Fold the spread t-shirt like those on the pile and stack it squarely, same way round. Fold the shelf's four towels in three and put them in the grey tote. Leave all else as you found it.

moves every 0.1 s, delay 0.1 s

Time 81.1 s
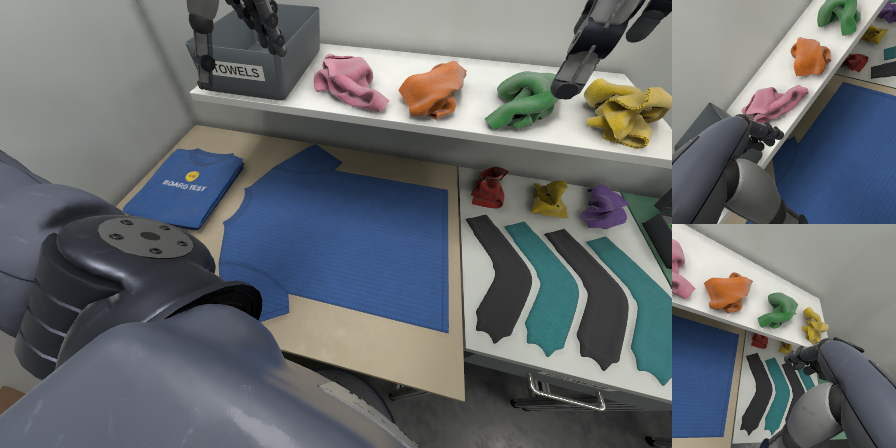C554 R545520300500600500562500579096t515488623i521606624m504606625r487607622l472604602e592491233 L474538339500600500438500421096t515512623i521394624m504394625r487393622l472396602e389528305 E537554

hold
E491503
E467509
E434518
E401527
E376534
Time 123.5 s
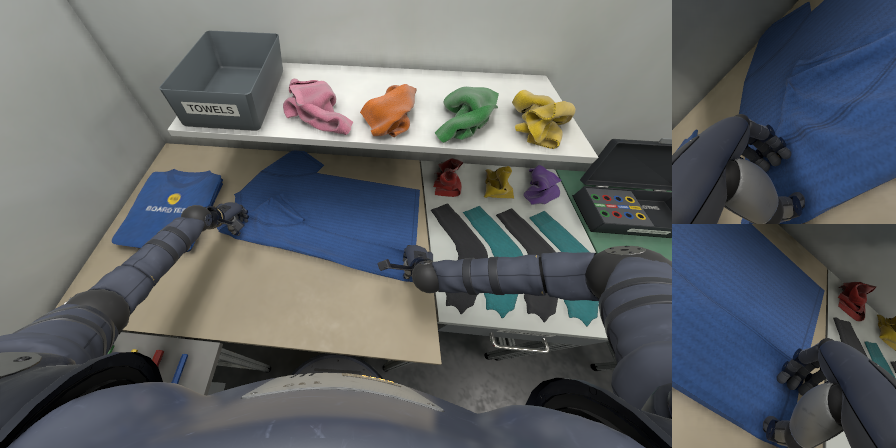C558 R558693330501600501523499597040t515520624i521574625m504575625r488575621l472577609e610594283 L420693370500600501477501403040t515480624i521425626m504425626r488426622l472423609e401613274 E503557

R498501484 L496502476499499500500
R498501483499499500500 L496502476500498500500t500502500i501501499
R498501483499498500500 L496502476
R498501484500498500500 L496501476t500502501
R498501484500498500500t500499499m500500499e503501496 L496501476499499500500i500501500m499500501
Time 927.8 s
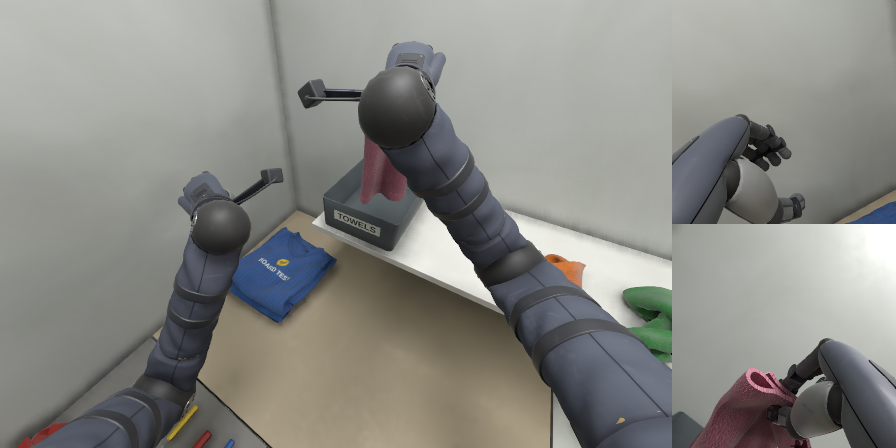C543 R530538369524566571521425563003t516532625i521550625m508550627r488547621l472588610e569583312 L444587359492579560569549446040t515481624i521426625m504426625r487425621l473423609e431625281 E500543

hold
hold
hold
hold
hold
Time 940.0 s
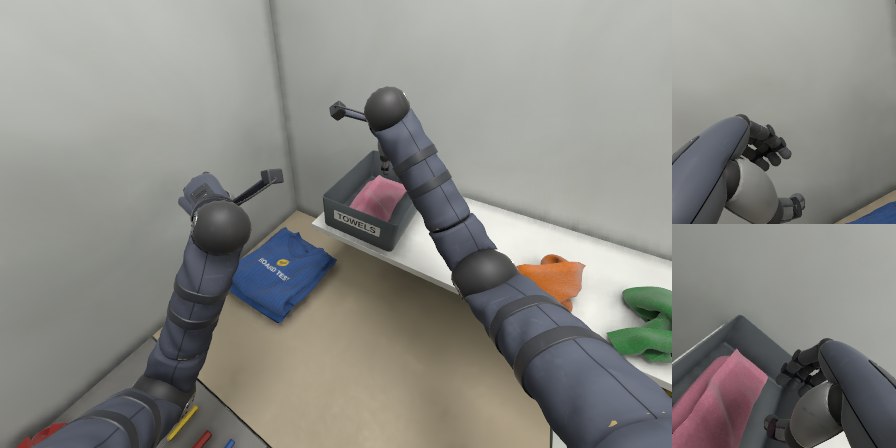C543 R536584392509598517545481587034t515522624i521571625m504571625r487572621l473574609e561588311 L444587359492579560569549446040t515481624i521426625m504426625r487425621l473423609e431625280 E500543

hold
hold
L500498500501500500500
L499496501502499501500
L497492503505498502500
L495488505508497504500
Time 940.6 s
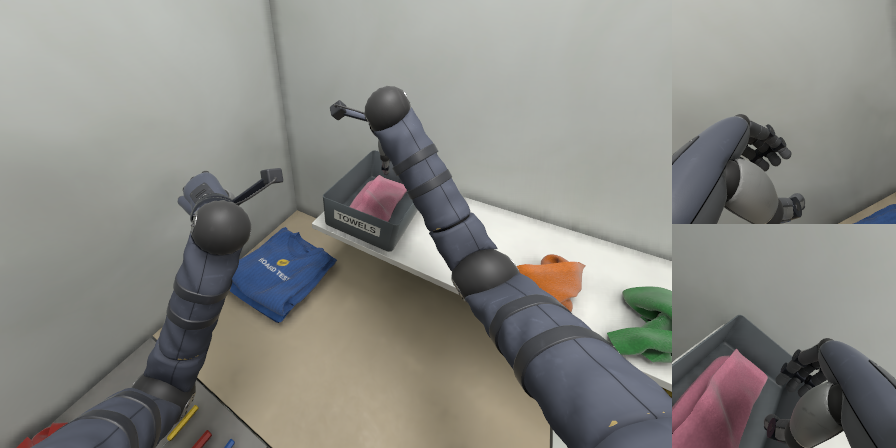C543 R536584392509598517545481587034t515522624i521571625m504571625r487572621l473574609e561588311 L444586359491579561569549447040t515481624i521426625m504426625r487425621l473423609e431625281 E500543

L494483507510496505500
L494479507513496506500e489495505
L495474507515496508500e486494504
L496469507518496510500e486493504
L498465506520497512500e485492504
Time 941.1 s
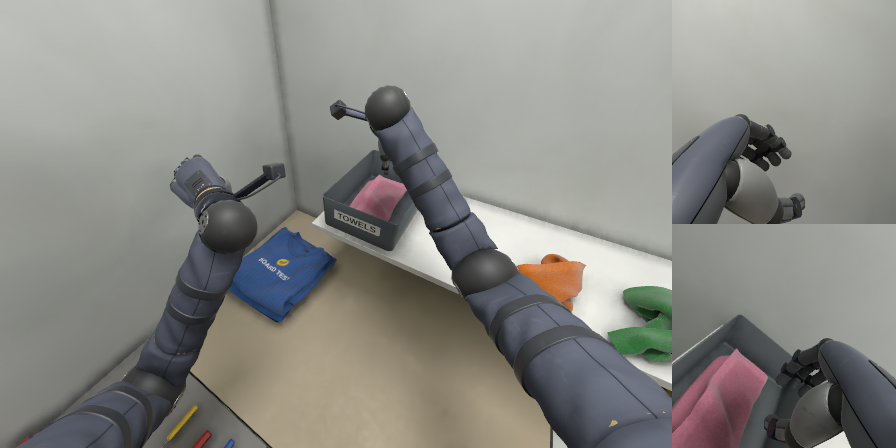C543 R536584392509598517545481587034t515522624i521571625m504571625r487572621l473574609e561588311 L441575363479563575566566464040t515481624i521426625m504426625r487425621l473423609e427622282 E500543

L502462504522499514500e482492504
L507459502524500516500e481490504
L512458499525502518500e480489504
L519459496526504521500e478487503
L527463494525507524500
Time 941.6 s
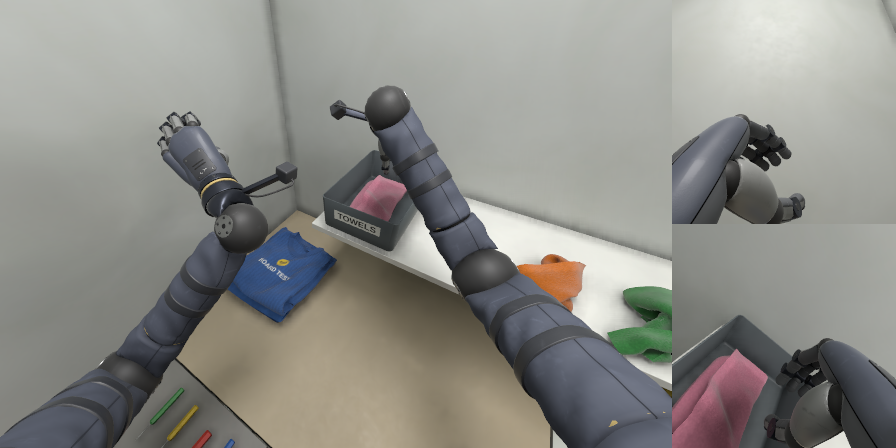C543 R536583392509598517545481587034t515522624i521571625m504571625r487572621l473574609e561588311 L442555366466524591548587494040t515481624i521426625m504426625r487425621l473423609e418617285 E500543

L536468492524509527500
L544477490522512530500
L551488488519515533500
L557499487516518535500
L561510485512523536500e476477501
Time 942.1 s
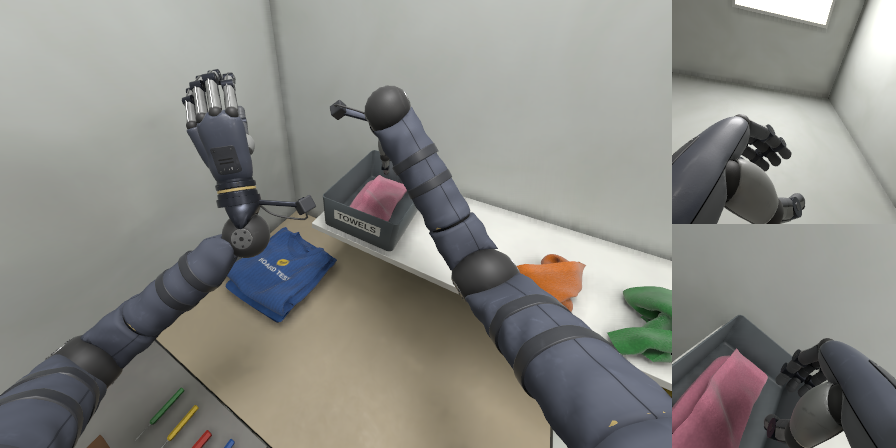C543 R536583392509598517545481587034t515522624i521571625m504571625r487572621l473574609e561588311 L464536361490465593499594535040t515481624i521426625m504426625r487425621l473423609e405608287 E500543

L560519483507526535500e478476502
L554526483500526533500e480474503
L544530485494524530500e482474503
L534533487489521528500e484474503
L525536491485516526500e484473502
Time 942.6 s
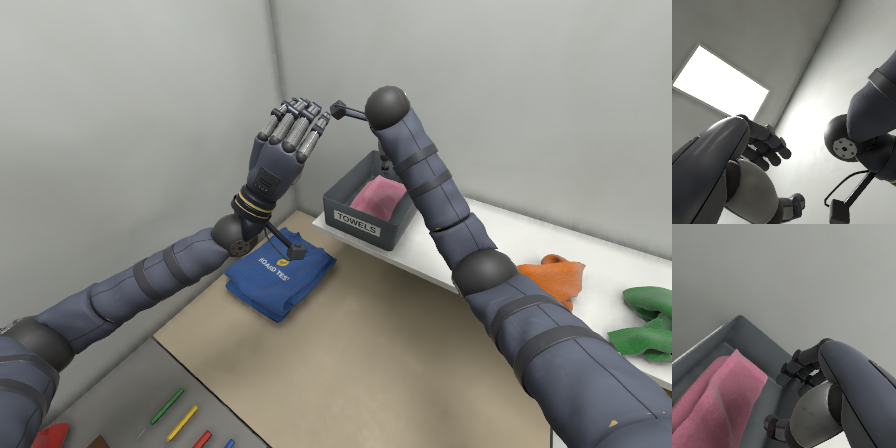C543 R536584392509598517545481587034t515522624i521571625m504571625r487572621l473574609e561588311 L496547352552470580465578552040t515481624i521426625m504426625r487425621l473423609e394596288 E500543

L515539497482511525500e485473501
L505540502480505524500e486474500
L495538508479499522500e487475499
L487534511479494518500e487474498
L481528514480490514500e487475497
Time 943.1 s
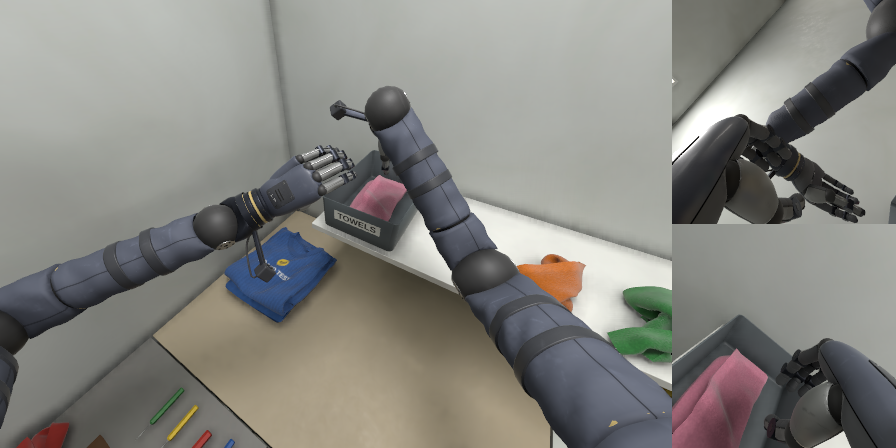C543 R536584392509598517545481587034t515522624i521571625m504571625r487572621l473574609e561588311 L504568351567518572441572537040t515481624i521426625m504426625r487425621l473423609e387583288 E500543

L478522514481487511500e489478496
L475513515483484506500e491479496
L474507514485483502500e491480495
L475501512487483499500e492482495
L476496511489483496500e493484495
